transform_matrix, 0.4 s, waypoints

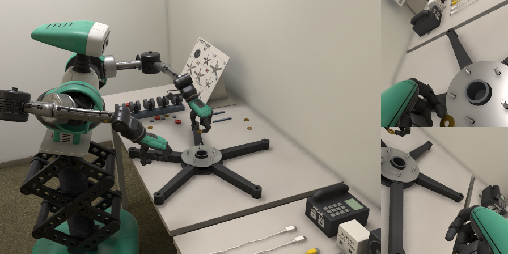R 354 -457 183, 0 -1 -100, 96 27 0, 17, tips 16 24 106, 17 69 108, 6 44 75, -10 40 67, -19 34 62. L 547 -113 106, 1 -1 -100, -67 74 -1, 9, tips 18 -30 107, 18 -62 109, 7 -45 64, -10 -42 57, -22 -41 52. Base. Camera 356 -1684 954, 8 88 -46, 99 -11 -3
right matrix: -0.268 0.963 0.001 0.354 0.963 0.268 -0.006 -0.457 -0.006 -0.001 -1.000 0.183; gripper: 0.017; thumb: 0.016 0.024 0.106; index: 0.017 0.069 0.108; middle: 0.006 0.044 0.075; ring: -0.010 0.040 0.067; little: -0.019 0.034 0.062
left matrix: -0.740 -0.673 0.006 0.547 -0.673 0.740 -0.006 -0.113 0.000 -0.008 -1.000 0.106; gripper: 0.009; thumb: 0.018 -0.030 0.107; index: 0.018 -0.062 0.109; middle: 0.007 -0.045 0.064; ring: -0.010 -0.042 0.057; little: -0.022 -0.041 0.052
base: 0.000 0.000 0.000

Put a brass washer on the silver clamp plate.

right matrix: -0.268 0.963 0.001 0.354 0.963 0.268 -0.004 -0.456 -0.004 -0.001 -1.000 0.183; thumb: 0.017 0.024 0.107; middle: 0.006 0.044 0.074
left matrix: -0.704 -0.710 0.009 0.548 -0.711 0.704 -0.008 -0.141 -0.001 -0.012 -1.000 0.081; gripper: 0.000; thumb: 0.017 -0.033 0.105; index: 0.019 -0.055 0.106; ring: -0.011 -0.042 0.057; little: -0.021 -0.040 0.052
